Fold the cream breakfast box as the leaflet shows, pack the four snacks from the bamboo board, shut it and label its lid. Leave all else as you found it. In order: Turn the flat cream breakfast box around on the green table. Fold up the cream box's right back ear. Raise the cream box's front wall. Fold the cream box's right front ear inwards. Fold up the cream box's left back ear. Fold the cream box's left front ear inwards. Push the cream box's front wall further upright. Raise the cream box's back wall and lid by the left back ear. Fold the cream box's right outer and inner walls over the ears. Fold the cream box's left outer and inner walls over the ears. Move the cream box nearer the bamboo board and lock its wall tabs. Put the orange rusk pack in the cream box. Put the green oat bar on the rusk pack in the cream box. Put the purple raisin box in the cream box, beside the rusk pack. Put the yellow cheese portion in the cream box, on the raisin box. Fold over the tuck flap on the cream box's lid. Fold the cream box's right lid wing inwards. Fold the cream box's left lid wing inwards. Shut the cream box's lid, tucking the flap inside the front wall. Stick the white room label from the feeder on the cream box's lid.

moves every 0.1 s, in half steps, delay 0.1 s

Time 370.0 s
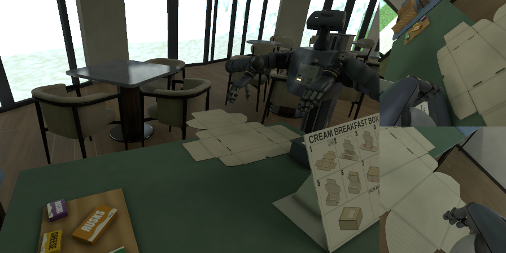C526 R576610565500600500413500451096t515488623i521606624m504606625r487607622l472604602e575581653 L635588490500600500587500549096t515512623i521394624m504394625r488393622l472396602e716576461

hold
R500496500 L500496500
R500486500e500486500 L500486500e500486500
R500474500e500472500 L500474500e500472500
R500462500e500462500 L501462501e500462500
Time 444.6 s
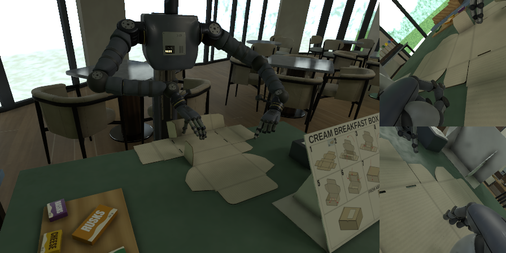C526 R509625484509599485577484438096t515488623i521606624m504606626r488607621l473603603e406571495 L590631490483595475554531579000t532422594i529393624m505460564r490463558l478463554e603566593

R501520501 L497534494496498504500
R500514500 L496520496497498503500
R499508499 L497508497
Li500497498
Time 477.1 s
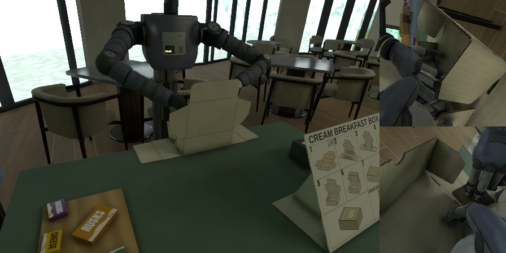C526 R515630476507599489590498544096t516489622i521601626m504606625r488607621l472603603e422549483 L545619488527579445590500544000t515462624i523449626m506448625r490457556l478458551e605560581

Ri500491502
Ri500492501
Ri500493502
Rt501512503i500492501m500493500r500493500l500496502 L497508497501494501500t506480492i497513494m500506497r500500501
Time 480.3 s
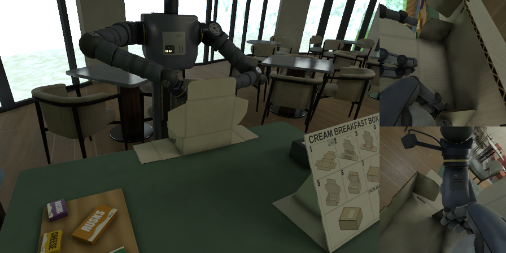C526 R505603480509599494594494534081t515499624i521594625m503596625r488594622l472596607e405530482 L540620485544579458566502575000t515461623i524450625m505449624r490457556l478458551e593577578

R407468496518528484500
R404478496515528481500 Lt507465481i493523487m500512494
R405486497511528479500e381508568
R407494501508528476500
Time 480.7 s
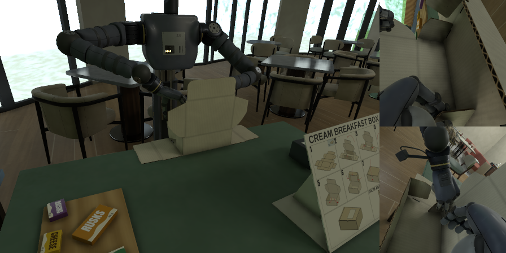C526 R484597480523597500597477513080t515499624i521594625m503595625r488594622l472596607e378532494 L540620485545579458566502575000t515461623i524450625m506449624r490457556l478458551e593577578

R407502501505526473500
R411510503503524473500
R418514505500522473500
R433516504500520476500
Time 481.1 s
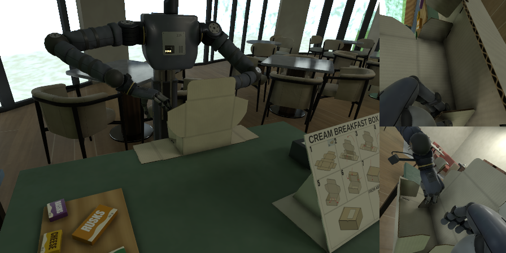C526 R466598481542591496591458494080t515499624i521594625m503595625r488594622l472596607e358537515 L540620485545579458566502575000t515461623i524450625m506449624r490457556l478458551e593577578

R459514502499512484500
R482512501499506493500
R490512498500504494500
R490510501500504494500
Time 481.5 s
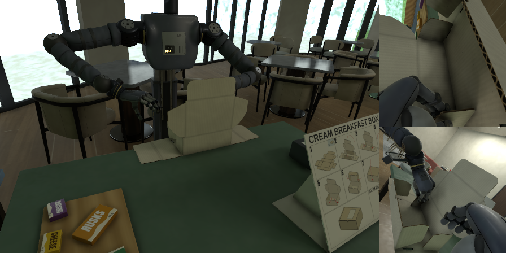C526 R459600481549587492586450488080t515499624i521594625m503595625r488594622l472596607e354538522 L540620485545579458566502575000t515461623i524450625m506449624r490457556l478458551e593577578

R489510502499504493500
R489510502499506493500
R491510502500504494500
R491510502500504494500
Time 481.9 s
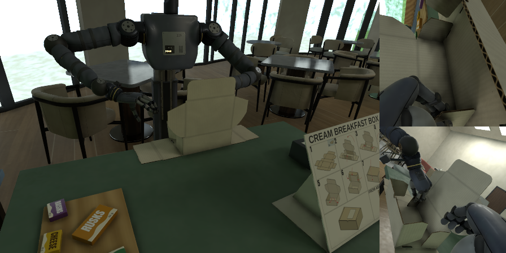C526 R457601482553584490583446486080t515499624i521594625m503595625r488594622l472596607e352540526 L540620485545579458566502575000t515461623i524450625m506449624r490457556l478458551e593577578

R489508499497504494500
R486514502499506493500
R483518505498508491500e491542549
R481520506499508490500e492548556
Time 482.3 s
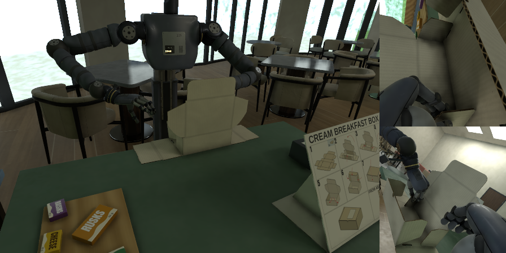C526 R454604483557581487579441483080t515499624i521594625m503595625r488594622l472596607e350547534 L540620485545579458566502575000t515461623i524450625m506449624r490457556l478458551e593577578

R478520506498508489500e496546555
R481520506498508489500e498540551
R480524508498510489500e502542555 Lm499511495
R470536511497514481500e513570588
